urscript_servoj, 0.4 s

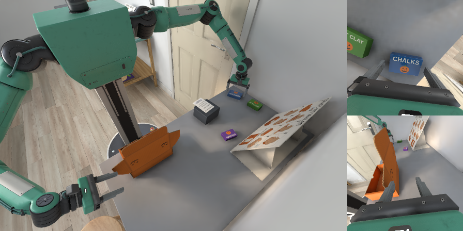R joints 30 52 -44 97 120 -58 103, 545 -190 955, 4 91 -42, 100 -4 0, 59. L joints 52 87 -91 80 96 -50 104, 389 710 815, 1 -1 -100, -92 -39 0, 110. Torso joints 726. Base. Camera 848 -106 1557, -56 35 -75, 58 81 -5
servoj([0.5277, 0.9147, -0.7719, 1.6978, 2.0880, -1.0145, 1.7937]) # right
rq_move(117) # right
servoj([0.9011, 1.5100, -1.5945, 1.3941, 1.6764, -0.8745, 1.8125]) # left
rq_move(0) # left
set_torso([0.726])
set_base([0.000, 0.000, 0.0000])

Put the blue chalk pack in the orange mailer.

servoj([0.8712, 1.4761, -1.6054, 1.3558, 1.6896, -0.8329, 1.8017]) # left
set_base([0.000, 0.000, 0.0001])
